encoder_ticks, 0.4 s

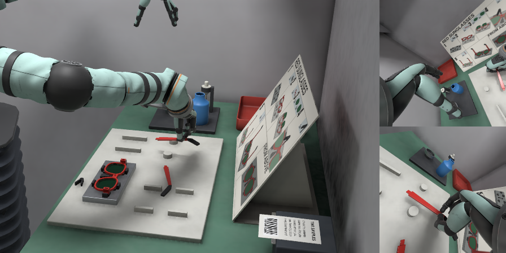R joints 80 49 -80 76 106 -44 2, 613 -128 888, 1 0 -100, 65 76 0, 0, tips 15 29 90, 16 46 92, 6 38 54. L joints 108 43 -67 90 105 -108 104, 558 34 1156, 0 0 -100, -100 0 0, 81, tips 13 10 103, 18 -89 104, 3 -90 105. Torso joints 245. Base. Camera 370 -1304 1472, 19 89 -41, 98 -20 3
2958,2607,1134,2911,3249,1542,2069,0,15,29,90,16,46,92,6,38,54,3273,2536,1282,3075,3248,825,3236,81,13,10,103,18,-89,104,3,-90,105,245,0,0,2048

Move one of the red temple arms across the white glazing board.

2983,2720,1070,3041,3061,1575,2405,0,15,34,88,17,42,90,6,38,54,3272,2536,1282,3074,3247,825,3235,81,13,10,103,18,-89,104,3,-90,105,245,0,0,2048
